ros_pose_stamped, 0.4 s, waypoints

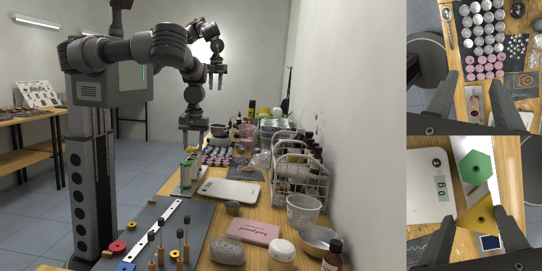R 445 -79 162, 0 0 -100, -99 -14 0, 49. L 399 351 370, 0 0 -100, 98 -18 0, 40. Base. Camera 803 -1037 461, -31 92 -24, 95 32 4
right_pose: {position: {x: 0.4455, y: -0.0785, z: 0.1619}, orientation: {x: -0.755, y: 0.655, z: 0.001, w: 0.000}}
right_gripper: {position: 0.0488}
left_pose: {position: {x: 0.3993, y: 0.3508, z: 0.3703}, orientation: {x: 0.768, y: 0.641, z: 0.000, w: 0.000}}
left_gripper: {position: 0.0398}
base: {forward: 0.0000, left: 0.0000, turn_left: 0.000}

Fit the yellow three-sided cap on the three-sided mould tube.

right_pose: {position: {x: 0.4387, y: -0.0645, z: 0.1360}, orientation: {x: -0.751, y: 0.660, z: 0.000, w: -0.001}}
right_gripper: {position: 0.0390}
left_pose: {position: {x: 0.3994, y: 0.3504, z: 0.3704}, orientation: {x: 0.768, y: 0.641, z: 0.000, w: 0.000}}
